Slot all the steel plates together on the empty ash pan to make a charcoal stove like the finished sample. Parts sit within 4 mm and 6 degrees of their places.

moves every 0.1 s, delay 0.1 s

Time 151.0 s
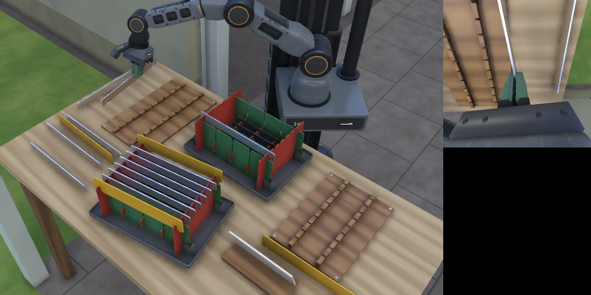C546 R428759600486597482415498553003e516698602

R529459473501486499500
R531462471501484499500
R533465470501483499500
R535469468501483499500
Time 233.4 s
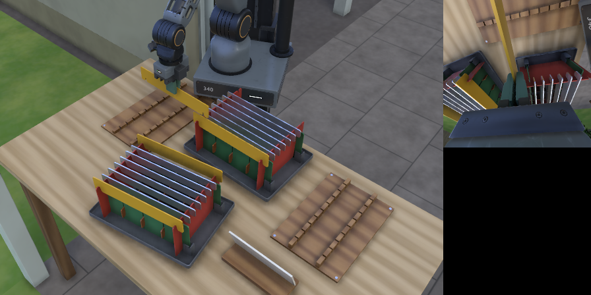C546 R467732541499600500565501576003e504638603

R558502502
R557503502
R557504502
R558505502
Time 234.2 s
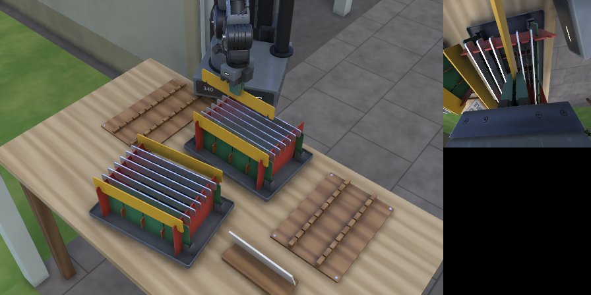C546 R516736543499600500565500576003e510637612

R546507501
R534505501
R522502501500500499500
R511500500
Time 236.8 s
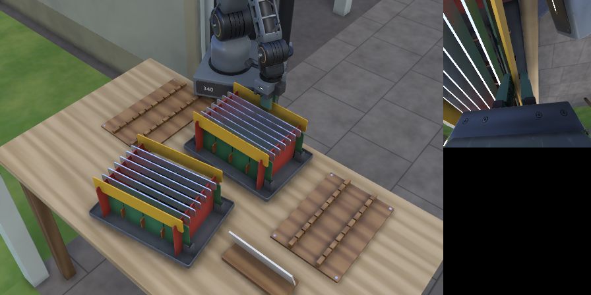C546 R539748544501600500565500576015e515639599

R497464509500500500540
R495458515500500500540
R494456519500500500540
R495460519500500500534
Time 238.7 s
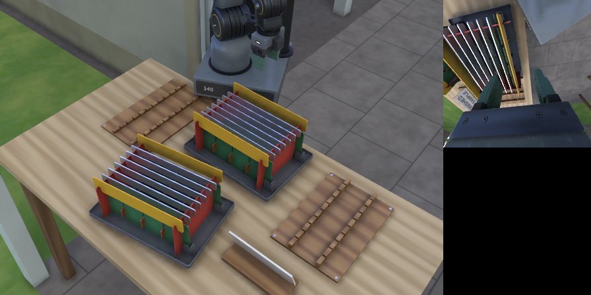C546 R535717556501600500565500576060e503639629

done
